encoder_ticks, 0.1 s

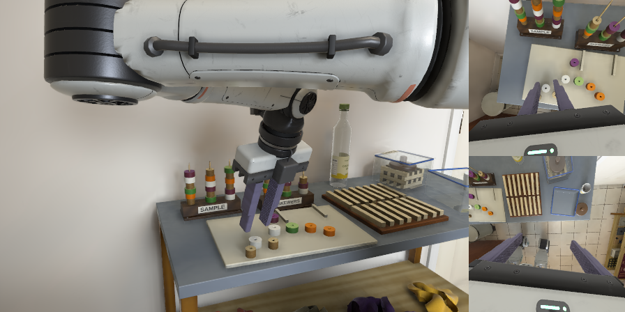R joints 126 31 -99 96 -59 97 -116, 422 -127 299, 0 0 -100, 0 -100 0, 128. L joints 96 77 -108 127 64 -75 80, 421 359 57, 31 14 -94, 42 -91 1, 35. Torso joints 287. Base. Camera -153 477 343, 96 -13 -26, -14 -99 -1
3476,2405,918,3139,1376,3147,725,128,3140,2923,816,3495,2773,1199,2957,35,287,0,0,2048

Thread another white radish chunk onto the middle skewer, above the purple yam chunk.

3476,2405,918,3139,1376,3147,726,128,3137,2935,815,3504,2770,1196,2956,35,287,0,0,2048
